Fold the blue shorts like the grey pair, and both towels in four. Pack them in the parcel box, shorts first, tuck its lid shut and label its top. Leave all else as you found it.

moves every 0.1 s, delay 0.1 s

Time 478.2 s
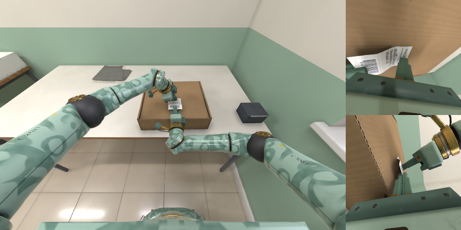C549 R501612361498508600500400508000e570585291 L503614383540584536497462592000e438559305 E500549

hold
R500498499500500500510 L500502499
R500497499500500500509 L500503499
hold
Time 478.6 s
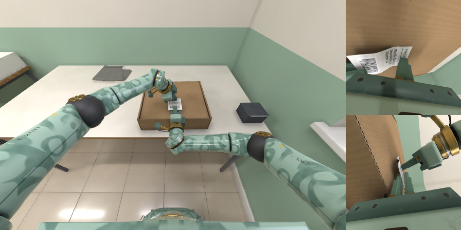C549 R501611361498508600500400508007e570585291 L503614383540584536497461592000e438559305 E500549

hold
R500499498
R500499495
R500499492
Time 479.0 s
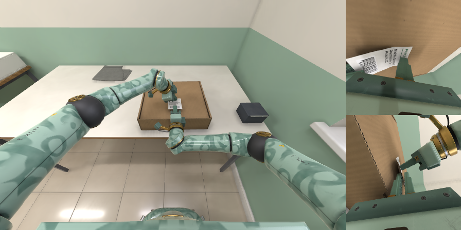C549 R501611360498508600500400508008e570585291 L503614383540584537497461592000e438559305 E500549

R501499489
R501499487
R501498485500500500504
R502497483
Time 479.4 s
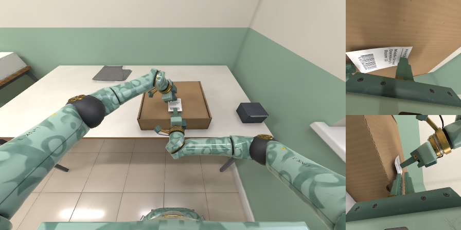C549 R502610355498508600500400508008e572587289 L503614383540584537497461592000e438559305 E500549

R505496481500500500508
R509494477
R513492473500500500504
R516490470
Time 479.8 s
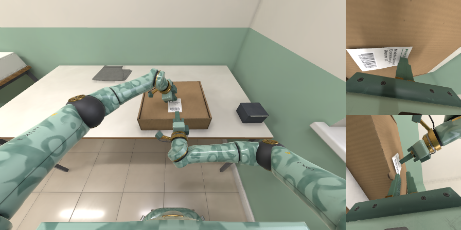C549 R505608346497508600500400508020e576589286 L503614383540584537497461592000e438559305 E500549

R516490471
R510493482
R504497494
hold
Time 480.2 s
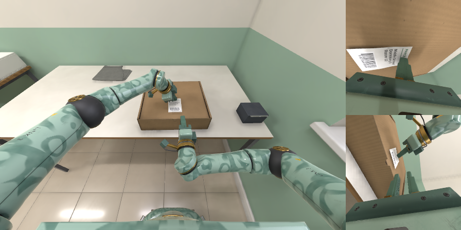C549 R510605336497509600500400509020e583592281 L502614383540584537497461592000e438559305 E500549

hold
hold
hold
R499500500
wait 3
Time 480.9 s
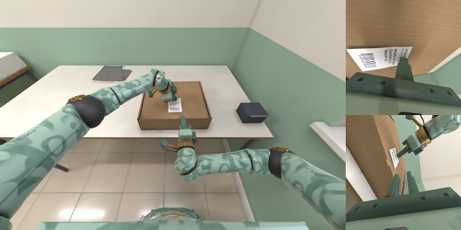C549 R510605336498508600500400508020e583592281 L503614383540584537497461592000e438559305 E500549

R503499497500500500505 L500498497
R506498494500500500510 L500494494
R509496491 L501493491
R513494489500500500505e512497497 L501494488
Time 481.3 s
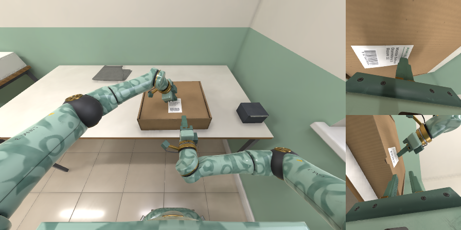C549 R511605335498508600500400508030e584592280 L503613381540584536497462592000e437559304 E500549

R516493486 L501499482497500501500
R519493483 L500504480495499502500
R517493485 L501506486
R513494489501501500505 L501506494
